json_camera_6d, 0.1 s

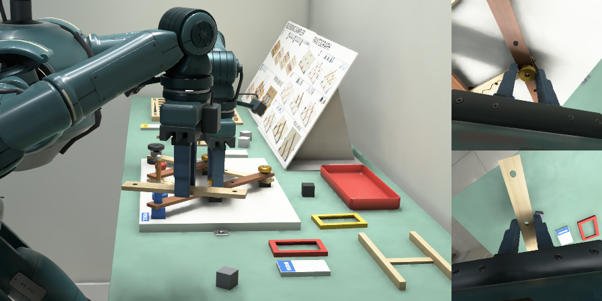R -56 47 1033, -3 97 24, 16 -23 96, 24. L -19 53 1407, -3 97 25, 21 25 -94, 32. Base. Camera 442, 2 -97 -25
{"right": {"position": [-0.056, 0.047, 1.033], "rotation": [-0.987, -0.066, 0.147, 0.159, -0.232, 0.960], "gripper": 0.024}, "left": {"position": [-0.019, 0.053, 1.407], "rotation": [0.976, -0.025, 0.214, 0.214, 0.250, -0.944], "gripper": 0.032}, "base": [0.000, 0.000, 0.000]}

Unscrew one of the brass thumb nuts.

{"right": {"position": [-0.056, 0.047, 1.033], "rotation": [-0.987, -0.066, 0.147, 0.159, -0.231, 0.960], "gripper": 0.019}, "left": {"position": [-0.019, 0.053, 1.407], "rotation": [0.959, 0.089, -0.268, -0.281, 0.229, -0.932], "gripper": 0.032}, "base": [0.000, 0.000, 0.000]}
